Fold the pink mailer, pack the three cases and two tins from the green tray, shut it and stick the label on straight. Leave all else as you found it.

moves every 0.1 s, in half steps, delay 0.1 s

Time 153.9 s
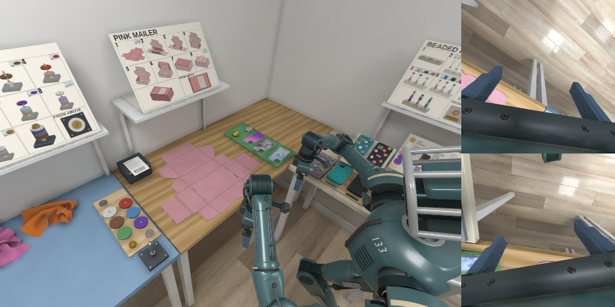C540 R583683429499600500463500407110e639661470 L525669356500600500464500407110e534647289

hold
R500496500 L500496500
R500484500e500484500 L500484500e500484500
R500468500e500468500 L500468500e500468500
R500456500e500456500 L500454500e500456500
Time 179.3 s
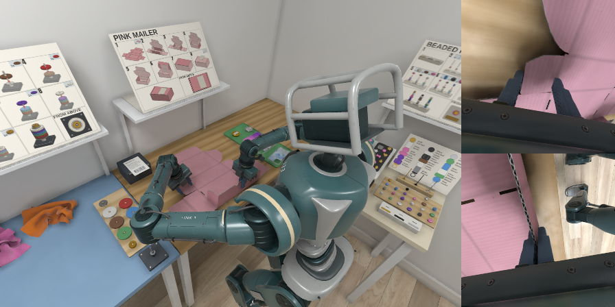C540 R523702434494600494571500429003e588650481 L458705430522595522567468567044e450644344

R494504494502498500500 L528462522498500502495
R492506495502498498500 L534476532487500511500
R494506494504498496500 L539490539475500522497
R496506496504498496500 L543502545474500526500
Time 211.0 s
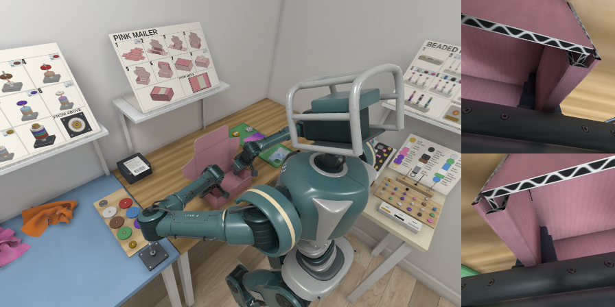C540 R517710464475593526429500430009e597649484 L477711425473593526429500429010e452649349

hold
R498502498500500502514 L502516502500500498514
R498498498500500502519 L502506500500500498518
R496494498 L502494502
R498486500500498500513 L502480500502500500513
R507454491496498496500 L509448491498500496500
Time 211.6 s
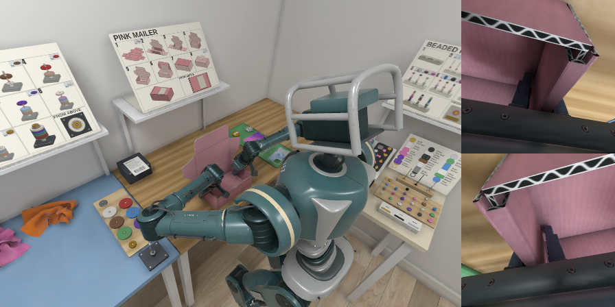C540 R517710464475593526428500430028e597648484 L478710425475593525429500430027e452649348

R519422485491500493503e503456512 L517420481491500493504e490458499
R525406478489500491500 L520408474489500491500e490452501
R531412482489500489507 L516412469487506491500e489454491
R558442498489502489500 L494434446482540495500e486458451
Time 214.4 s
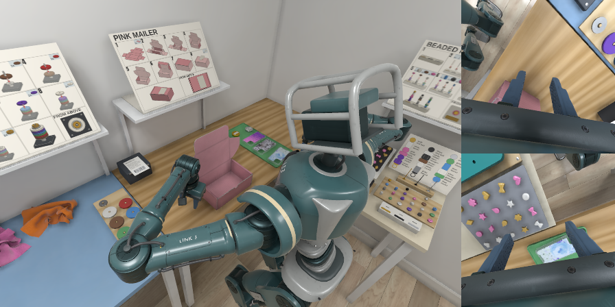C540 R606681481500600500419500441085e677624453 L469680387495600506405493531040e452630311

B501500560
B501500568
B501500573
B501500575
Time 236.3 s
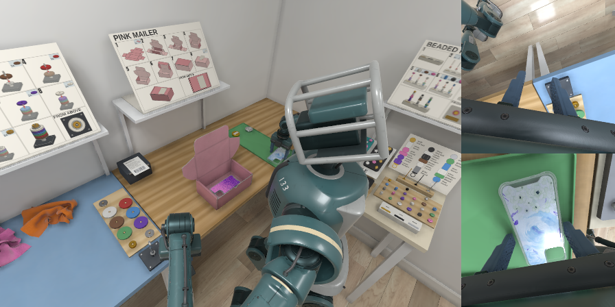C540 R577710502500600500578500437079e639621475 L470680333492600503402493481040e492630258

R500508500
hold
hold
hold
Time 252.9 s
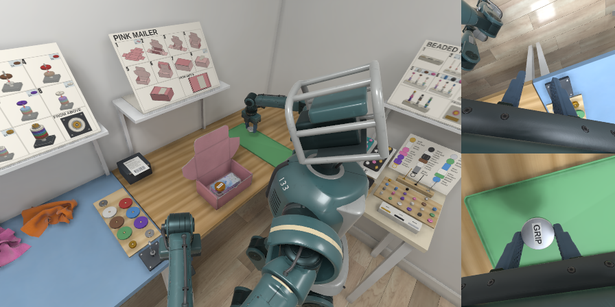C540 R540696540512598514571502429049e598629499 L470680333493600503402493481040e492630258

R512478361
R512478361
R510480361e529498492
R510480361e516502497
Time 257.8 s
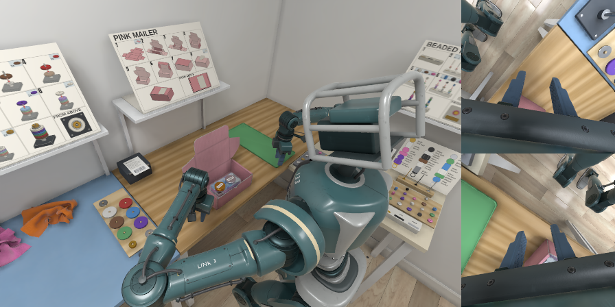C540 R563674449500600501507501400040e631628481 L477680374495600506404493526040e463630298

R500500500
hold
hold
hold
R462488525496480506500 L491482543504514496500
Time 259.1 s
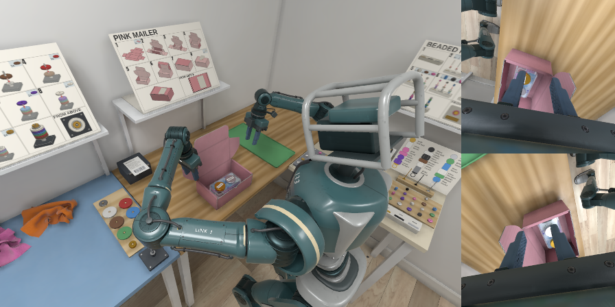C540 R529663471486598485560496420040e612628482 L469663414516598513424503564040e459627331

R409476549484486507500 L457474593505516484500
R440486532490492505500 L468486560503508490500
L486494525502502496500
R498496500
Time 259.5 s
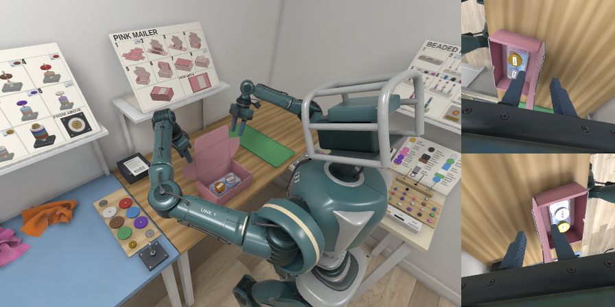C540 R514659480485595474568491427040e595626479 L462659430527595514431509571040e463625351

L500500498
hold
hold
hold
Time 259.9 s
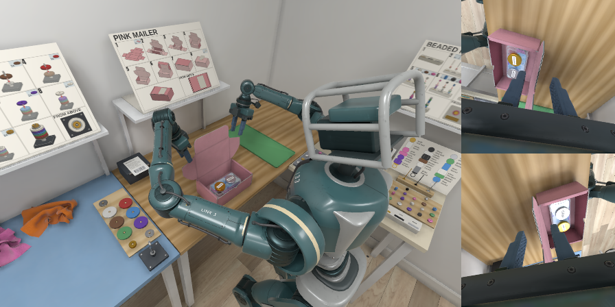C540 R514658479484595475568492427040e594626479 L462658430527595514431509571040e464625351

hold
L498502498
hold
L500500500
hold
R498512498500500500493 L504510502500500500493
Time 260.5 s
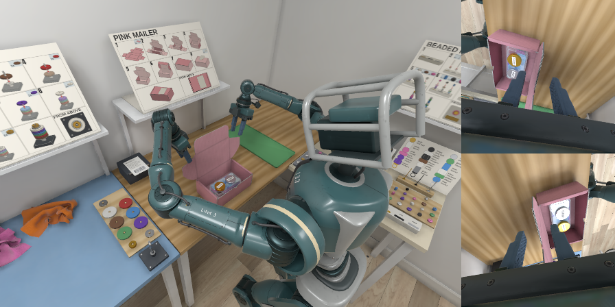C540 R514658479484595475568492427040e594626479 L462659429527595514430509571040e463625351

R493534490 L510532505
R491552485500500500490 L515552509500500500489
R491558485 L517558511e500524498
R493548486e502518500 L517548509e500516498
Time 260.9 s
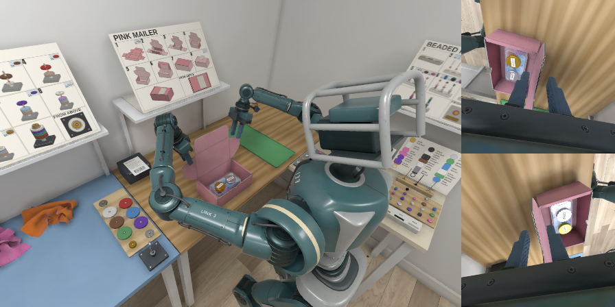C540 R513665478484595475568492427026e594629479 L463665430527595514430509571026e463628351

R495526492 L508524503
hold
L500500500
R500500500500500500474 L500500500500500500474
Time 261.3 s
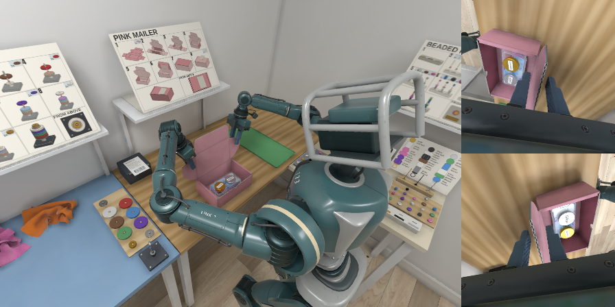C540 R512671476484595475568492427026e594631479 L465671432527595514430509571026e463630351

hold
hold
hold
hold
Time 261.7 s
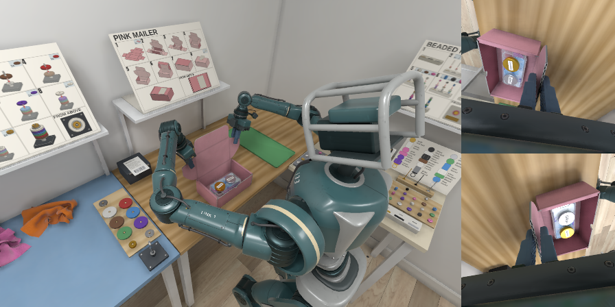C540 R512671476484595475568492427005e594631479 L465671432527595514430509571004e463630351

hold
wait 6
L500498502
hold
hold
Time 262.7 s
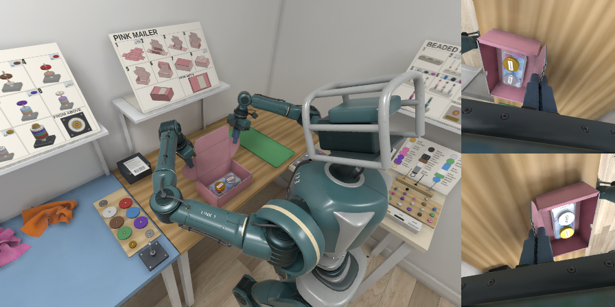C540 R512671476484595475568492427002e594631479 L465671432527595514430509571002e463630351

R500500500
R500500500500500500500
R502500500500504500500 L502498500500496500500
R506500494502530498500 L508498493500470502500
R511498487506562498500 L513498489500438506500
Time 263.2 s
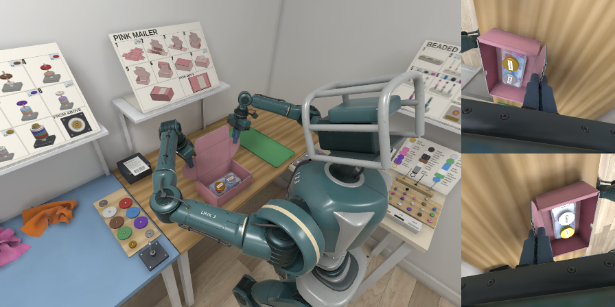C540 R512671476483595475565492425002e595631479 L466671432526596515428509569002e463630351

R511498481506582496500 L517498489498418506500
R509500481504586496500e525490506 L519498491496414504500
R505502482502586494500e510484503 L518498495496412502500
R503500482502586494500 L518498497496412504500e498484496
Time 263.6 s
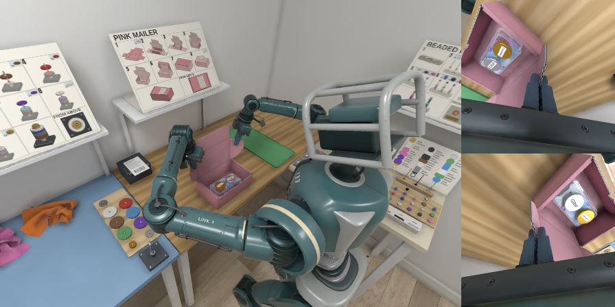C540 R514670472475596492514495401002e602631481 L469670429510597524402505519002e461630343

R501500482502588494500 L518498501496412504500
R499500482502588494500 L518498503498414504500
R499504480506586500500 L520502501503416508500
R500506476511580507500 L520504499511418511500
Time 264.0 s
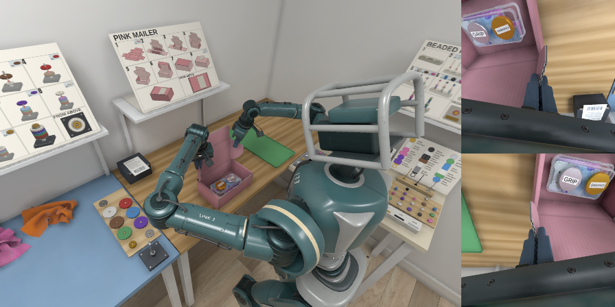C540 R513670469477597508460498408002e600628481 L473670430494597523407502464002e461627344

R510510475517562519500 L524508492523436518500
R518516475526540530500 L525512484534458528500e495504484
R522524476533522536500 L525518478540480533500e492510473
R525528480537508535500 L520524476541492537500
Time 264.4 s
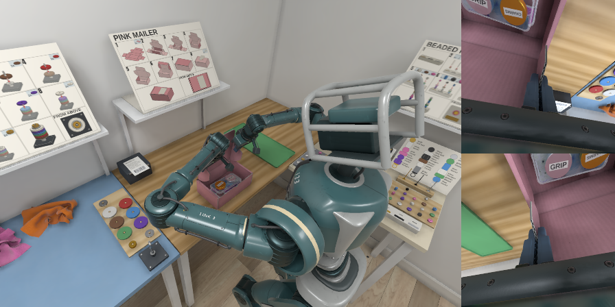C540 R515672463468588536424499435002e598628480 L479672428466588532433501426002e462627345

R523532484539500535500 L517530479541500537500
R521536486540496533500e510534499 L513532479539506539500
R519538491540496531500e502538496 L511536481537506539500
R516538493540496529500e496544494 L509536483535506538500
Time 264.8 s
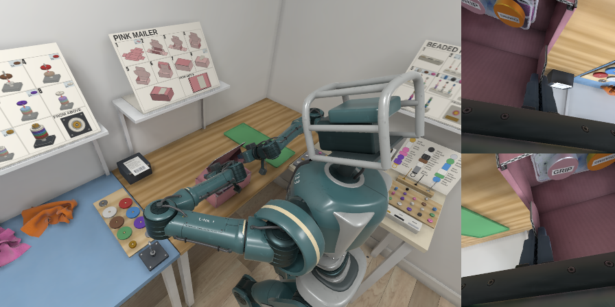C540 R519677459448565556425497434002e602635481 L482677424446566552431502427002e461633341

R512528497525498518500 L507526489524504524500
R506514502508500505500
R502504504500502498500
hold
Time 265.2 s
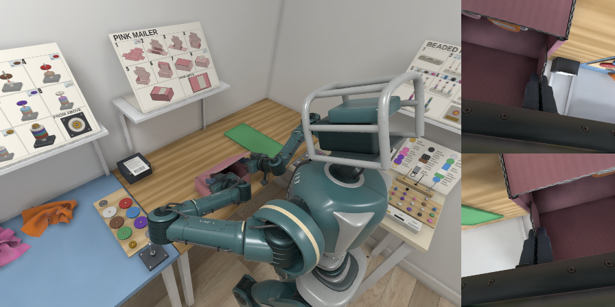C540 R521682457438544564428498431002e601641480 L483682422437545563429500429002e462640341

hold
R500504504498502496514 L500502500
R504500500502500500512 L502502500
R521488482521496517500
R538474467538488531503e496520494 L502504500
R539476479537464517500e543474513
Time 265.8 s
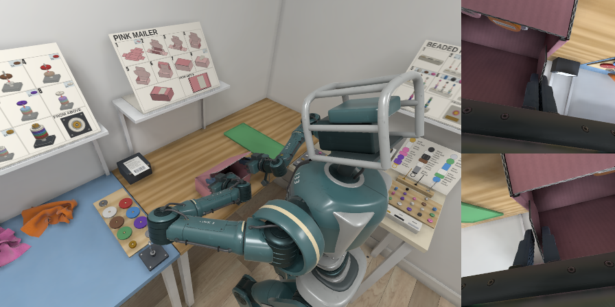C540 R521681457437542565428499431014e601642480 L484682422438546564429501430002e462640341

R528484504531442492505e604424525
R521494519526434476500e646406520
R517496519522432472503e652412499 Le498498498
R515492515522432476500e647426481
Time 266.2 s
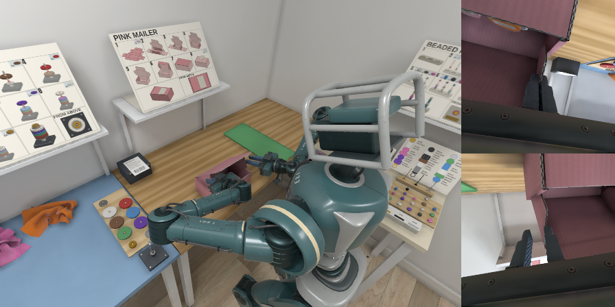C540 R528677455417523551451514414021e619631483 L484682422437545564429501430002e462640341

R513486511525432480500
R510478505525430484504
R508470499525428488500
R506470498524434492503
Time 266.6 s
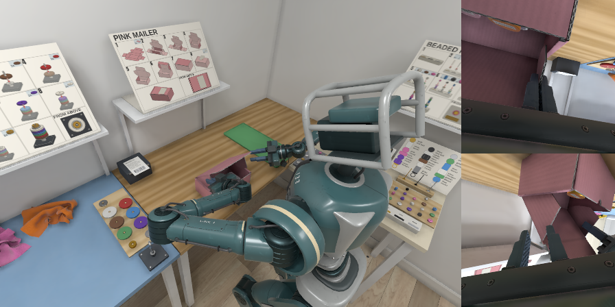C540 R532675458406533506507537408028e645620477 L484682422437545564429501430002e462640341

R506478498518450499500
R506488498512464503500
R504488498509470507500
R502484496507470508500
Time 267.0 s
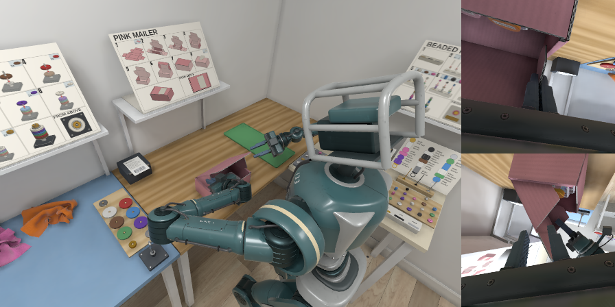C540 R533670458410537476541549423031e654627473 L484682422437545564429501430002e462640341

R502482496505468512500
R499478492504462524505
R497476488499456538500
R493474480495454546500
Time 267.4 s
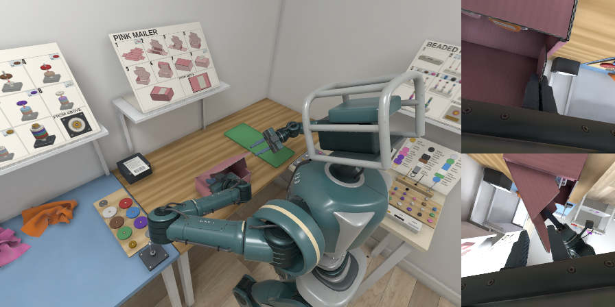C540 R533667457414532459552555434031e653632474 L484682422437545564429501430002e462640341

R486474475492454551493e439542520
R471482466493468539500e435536519
R459492457495486518465e445524514
R467500464
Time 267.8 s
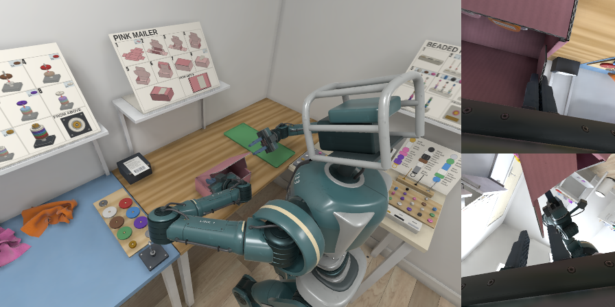C540 R531662452426504432550570449030e642640478 L484682422437545564429501430002e462640341

R485500483
hold
hold
hold
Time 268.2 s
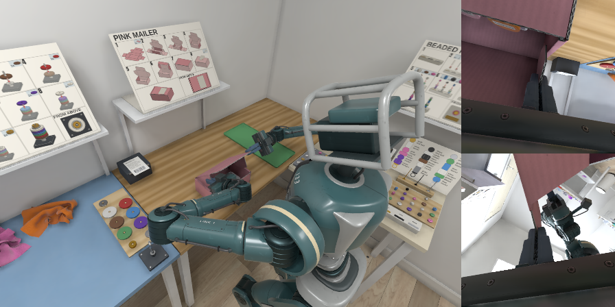C540 R526662447428500430549571449002e638642479 L484682422437545563429501429002e462640341

hold
hold
L504502502500500498514
L510500497502500502512
L525486478519504519500
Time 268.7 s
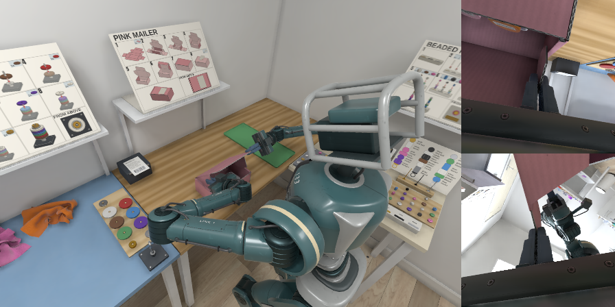C540 R525662447428500430549571449002e638641479 L484682422437545563429501429005e462640341

L533472460539510535505e504526496
L519476457534534526500e489488437
L496486466517556511500e474434367
L480494471500562502500e484410339
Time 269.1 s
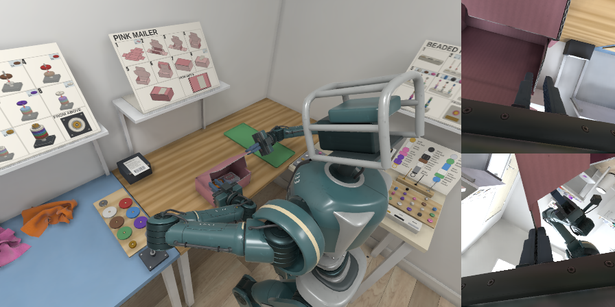C540 R525661447428500430549571449002e638641479 L488678415444521580418502443019e461642337

L478498475492560501500e509426339
L476500478484552499491e526442356
L470498480470534500500e523434406
L467494484458516501500e517420459
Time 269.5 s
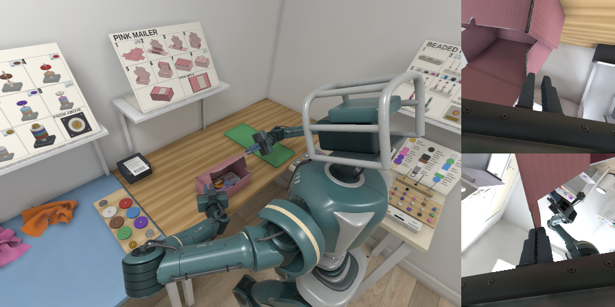C540 R525661447428500430549571449002e638641479 L484678411476525594403500475013e461627305

L467492490454508501491e514414493
L472496496456508503500e511424513
L478500502460512503500e508438522
L482502503462514503500e506444528
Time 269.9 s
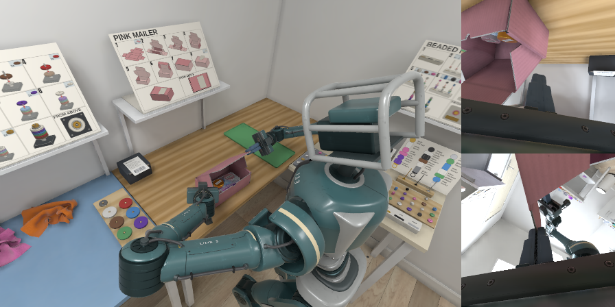C540 R525661447428500430549571449002e638642479 L477676409485555582401492487000e464611301

L484500503464514503500e509446537
L486504507464518503500e507448546
L493508513466524502500e508452554
L493508517468528502500e506460558
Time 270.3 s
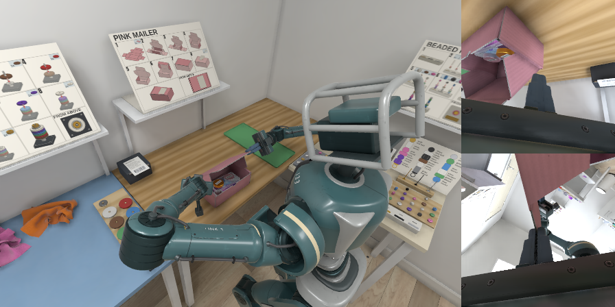C540 R525661447428500430549571449002e638641479 L474676410492572569401489500000e466600308

L495508516470528502500e500484552
L496510522464534503500e486518555
L498518530452548501500e473556576
L501524536444558498500e478566606
